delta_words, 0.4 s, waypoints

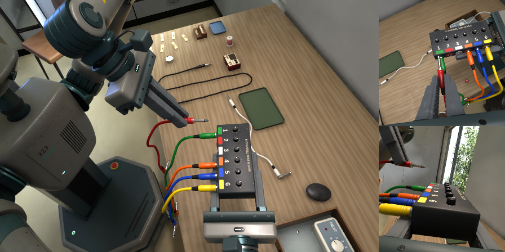R 28 523 280, 4 -1 100, 100 -3 -4, 70. L -80 444 347, 48 87 -5, -12 1 -99, 11. Camera 1601, -11 80 59, 99 14 0

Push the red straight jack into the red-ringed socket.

R up 1 near 1 tipleft 1 close 10 L down 51 near 36 ccw 4 close 11
